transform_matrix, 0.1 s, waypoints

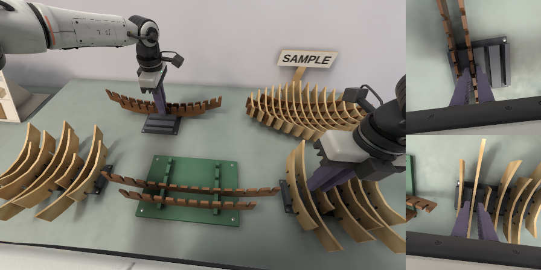R 325 -246 87, 0 0 -100, 0 -100 0, 17. L 591 197 42, 0 0 -100, -100 0 0, 14. Base. Camera 145 7 466, 62 6 -78, 9 -100 0
right matrix: 1.000 0.000 -0.004 0.325 0.000 -1.000 0.003 -0.246 -0.004 -0.003 -1.000 0.087; gripper: 0.017
left matrix: 0.002 -1.000 0.005 0.591 -1.000 -0.002 -0.003 0.197 0.003 -0.005 -1.000 0.042; gripper: 0.014
base: 0.000 0.000 0.000

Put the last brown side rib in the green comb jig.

right matrix: 1.000 0.000 0.000 0.326 0.000 -1.000 0.001 -0.245 0.000 -0.001 -1.000 0.088
left matrix: 0.004 -1.000 -0.001 0.591 -1.000 -0.004 0.000 0.198 0.000 0.001 -1.000 0.043; gripper: 0.000
